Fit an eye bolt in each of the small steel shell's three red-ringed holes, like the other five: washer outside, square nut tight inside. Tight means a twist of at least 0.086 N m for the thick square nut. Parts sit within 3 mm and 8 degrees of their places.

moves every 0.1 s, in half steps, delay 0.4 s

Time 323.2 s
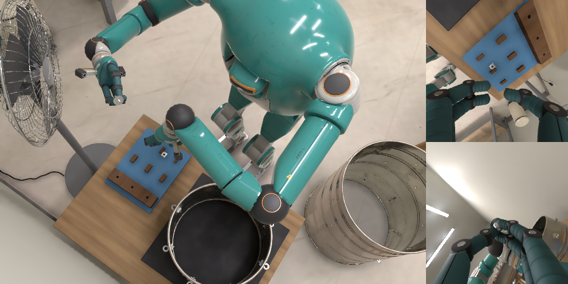C569 R449726366540460417481585450000t500496645i512508647m488503645e456780475 L475783358479598508406482471019t500519629i512482631m488482631e540729301

R492496497500500496500 L498528500493488485500
L498514498497494492500
L498506500
R500500500
L500502500500500500500
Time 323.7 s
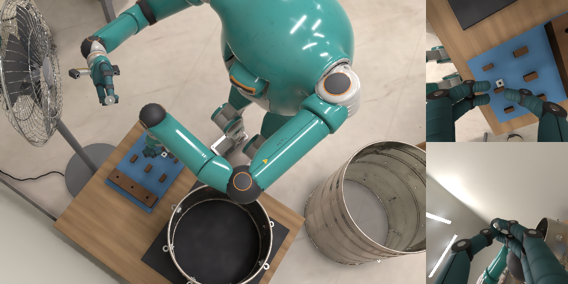C569 R445724365537460416487587452000t500496645i512508647m488503645e455779475 L474799358509600496412505452019t500519629i512482631m488482631e527734313

hold
hold
hold
L500516500500498502500
L498534498498496502500
L498540498498496500500
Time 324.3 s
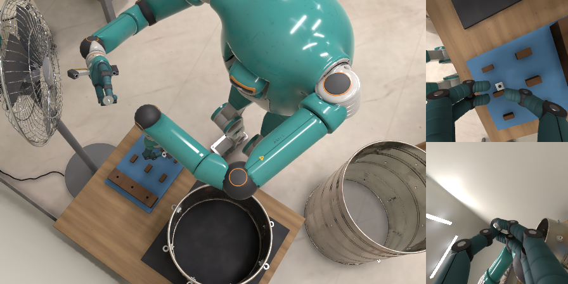C569 R445724365536459416488587452000t500496645i512508647m488503645e454779475 L474801358513599494414508449019t500519629i512482631m488482631e526735316

L498536500500496502500
L502530500500498502500
L504522498
L500510498
hold
Lt500496501i500505500m500504501
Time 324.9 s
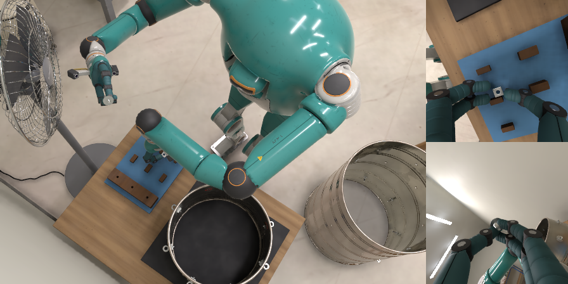C569 R445724365536459416488587452000t500496645i512508647m488503645e454779475 L474809357512599494416507447019t500519629i512482631m488482631e526739317

hold
Lt500496501i500505500m500504501
Lt500497501i500505500m500504501
Li500505500m500504501
Lt500503501i500505500m500499501
